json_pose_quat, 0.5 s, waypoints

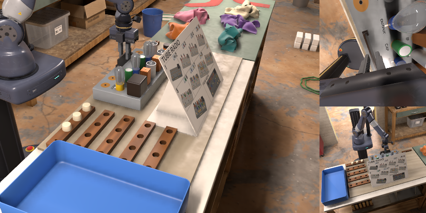R 354 315 105, 0 0 -100, 99 12 0, 19. Base. Camera 1073 -789 750, -36 74 -57, 89 46 4
{"arm": {"position": [0.354, 0.315, 0.105], "rotation": [0.001, 0.664, 0.748, 0.000], "gripper": 0.019}, "base": [0.000, 0.000, 0.000]}

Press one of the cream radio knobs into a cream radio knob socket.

{"arm": {"position": [0.361, 0.258, 0.117], "rotation": [0.001, 0.727, 0.687, -0.001], "gripper": 0.043}}
